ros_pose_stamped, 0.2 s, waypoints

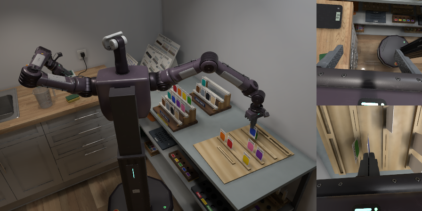R -85 -749 140, 0 0 -100, -33 94 0, 0. L 331 380 360, 22 -60 -77, -94 -35 0, 110. Base. Camera -1266 -130 1162, 82 -4 -57, -8 -100 -5
right_pose: {position: {x: -0.0855, y: -0.7487, z: 0.1400}, orientation: {x: 0.170, y: -0.985, z: 0.002, w: 0.002}}
right_gripper: {position: 0.0000}
left_pose: {position: {x: 0.3314, y: 0.3802, z: 0.3598}, orientation: {x: 0.772, y: -0.538, z: 0.278, w: 0.193}}
left_gripper: {position: 0.1100}
base: {forward: 0.0000, left: 0.0000, turn_left: 0.000}

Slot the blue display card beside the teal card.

right_pose: {position: {x: -0.0324, y: -0.7329, z: 0.1422}, orientation: {x: 0.172, y: -0.985, z: -0.003, w: -0.001}}
left_pose: {position: {x: 0.3328, y: 0.3792, z: 0.3597}, orientation: {x: 0.772, y: -0.538, z: 0.277, w: 0.193}}
base: {forward: -0.0001, left: -0.0001, turn_left: 0.000}
